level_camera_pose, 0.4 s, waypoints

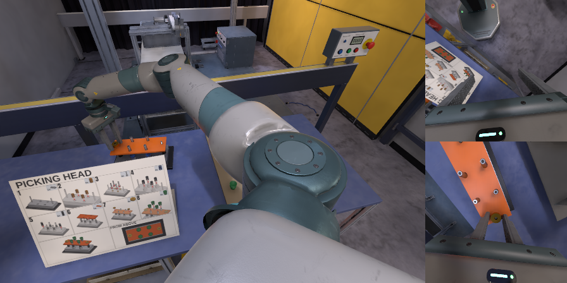R -419 606 594, 0 100 0, -45 0 -89, 38. L -463 358 -15, 0 100 0, -46 0 -89, 128. Base. Head -62 45. Camera 724, 0 70 71, 100 0 0
R395652399500600500455500411038 L384589246500600500454500411128 B500500500 E500500

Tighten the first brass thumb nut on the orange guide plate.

R395651399500600500456500410000
